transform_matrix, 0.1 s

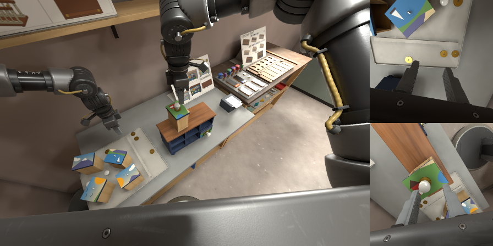R 520 -16 434, 0 0 -100, -99 -15 0, 40. L 515 310 245, 0 -1 -100, 91 41 0, 43. Base. Camera 123 -5 796, 59 -5 -81, -8 -100 0
right matrix: 0.151 -0.988 -0.003 0.520 -0.988 -0.151 -0.002 -0.016 0.002 0.003 -1.000 0.434; gripper: 0.040
left matrix: -0.410 0.912 0.000 0.515 0.912 0.410 -0.006 0.310 -0.006 -0.003 -1.000 0.245; gripper: 0.043
base: 0.000 0.000 0.000

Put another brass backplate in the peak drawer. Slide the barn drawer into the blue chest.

right matrix: 0.278 -0.961 0.002 0.537 -0.961 -0.278 -0.003 -0.001 0.003 -0.001 -1.000 0.409
left matrix: -0.701 0.713 0.002 0.511 0.713 0.701 -0.006 0.362 -0.006 -0.003 -1.000 0.196
